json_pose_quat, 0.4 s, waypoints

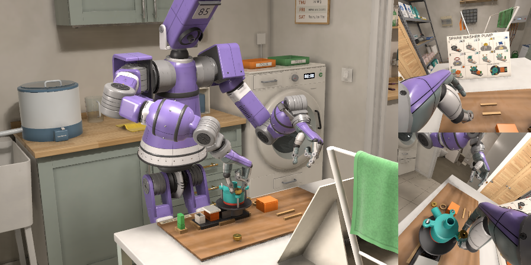R 480 -68 126, 0 -1 -100, 16 99 -1, 9, tips 14 30 124, 15 65 126, 6 43 64, -10 41 57. L 484 193 163, 11 -46 -88, -97 -25 0, 23, tips 15 -20 125, 15 -73 126, 7 -43 74, -10 -40 66. Base. Camera 1665 -889 665, -84 49 -24, 51 86 -3
{"right": {"position": [0.480, -0.068, 0.126], "rotation": [0.002, 0.081, 0.997, -0.006], "gripper": 0.009, "thumb": [0.014, 0.030, 0.124], "index": [0.015, 0.065, 0.126], "middle": [0.006, 0.043, 0.064], "ring": [-0.010, 0.041, 0.057]}, "left": {"position": [0.484, 0.193, 0.163], "rotation": [0.151, 0.767, -0.594, 0.191], "gripper": 0.023, "thumb": [0.015, -0.020, 0.125], "index": [0.015, -0.073, 0.126], "middle": [0.007, -0.043, 0.074], "ring": [-0.010, -0.040, 0.066]}, "base": [0.000, 0.000, 0.000]}

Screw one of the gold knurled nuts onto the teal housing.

{"right": {"position": [0.478, -0.068, 0.125], "rotation": [-0.001, 0.333, 0.943, -0.003], "gripper": 0.000, "thumb": [0.017, 0.040, 0.122], "index": [0.016, 0.053, 0.122], "middle": [0.006, 0.044, 0.063], "ring": [-0.010, 0.042, 0.056]}, "left": {"rotation": [0.150, 0.767, -0.594, 0.191], "index": [0.015, -0.073, 0.125], "ring": [-0.010, -0.040, 0.065]}}
